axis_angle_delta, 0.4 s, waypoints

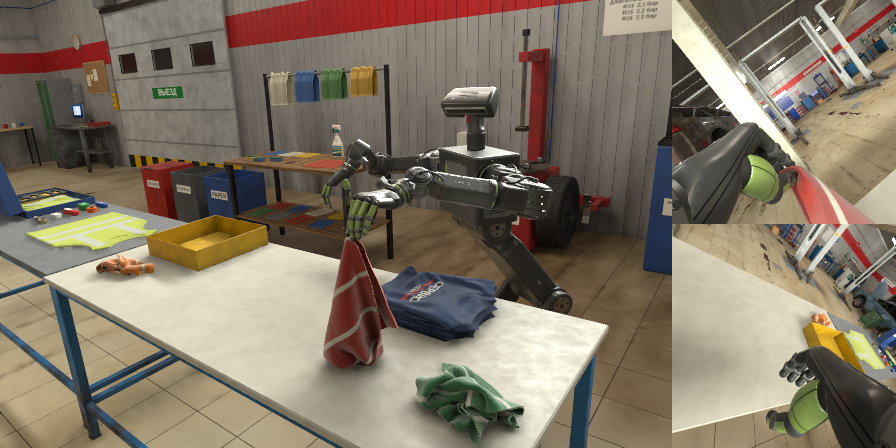R 478 -238 246, 0 -1 -100, 100 0 0, 50, tips 15 14 124, 21 79 125, 4 80 125, -13 80 122, -28 82 109. L 628 504 365, 58 23 -78, -72 -30 -62, 0, tips 16 -33 124, 22 -50 126, 3 -47 126, -12 -47 122, -27 -49 110. Base. Camera 918 1588 729, -22 -93 -29, -97 25 -6

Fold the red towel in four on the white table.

right position: 0.0 0.0 0.0; gripper: 5.0; thumb: 0.0 0.0 0.0; index: 0.0 0.0 0.0; middle: 0.0 0.0 0.0; ring: 0.0 0.0 0.0; little: 0.0 0.0 0.0
left position: 1.0 -2.9 5.0; rotation: 0.37 -0.85 -0.38 6.6; thumb: 0.3 -3.3 -1.6; index: -0.4 2.2 -1.0; middle: 0.2 1.0 -0.6; ring: 0.0 -0.1 0.0; little: -0.1 -0.1 0.0
base: 0.0 0.0 0.0
